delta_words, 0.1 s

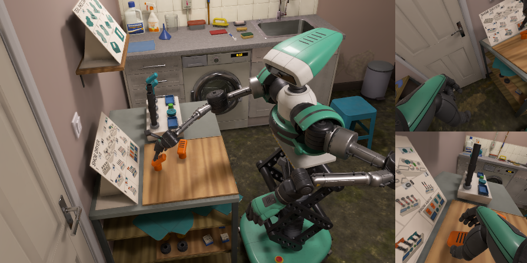R -264 1015 1242, -44 90 0, 1 1 100, 60, tips 15 9 124, 21 84 126, 4 85 125, -12 85 122, -27 87 109. L 157 888 730, -4 98 20, 98 0 20, 29, tips 15 -16 125, 15 -77 126, 7 -44 74, -10 -41 66, -21 -39 59. Base. Camera 1118, -3 58 81, 100 6 0

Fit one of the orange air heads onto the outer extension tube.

R right 1 down 4 near 1 tipaway 0 open 1t500500500i500500500m500500500r500500500l500500499 L right 0 open 1t500500500m500500500r500500500l500500499 B500500500
